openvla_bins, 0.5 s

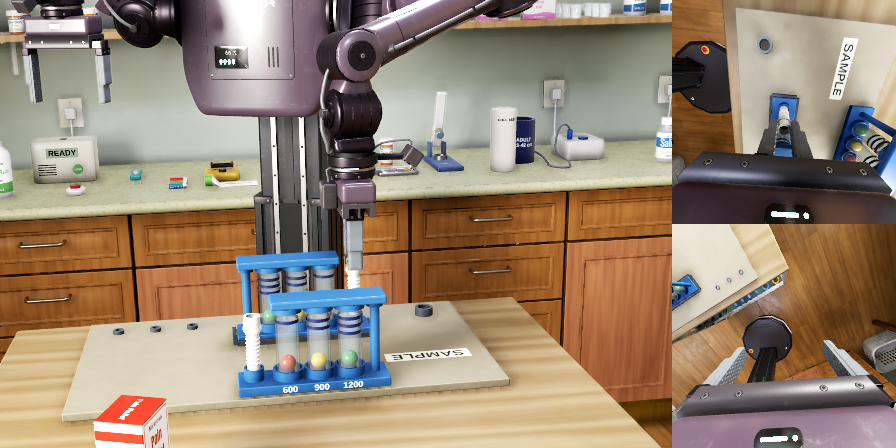R -417 -202 1447, 2 97 25, -96 -5 26, 110. L 25 49 1310, 2 97 25, 14 25 -96, 18. Base. Camera 498, -2 -97 -25

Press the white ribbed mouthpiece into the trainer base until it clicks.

127 128 129 128 128 128 255 128 147 134 127 128 126 0 128 128 128
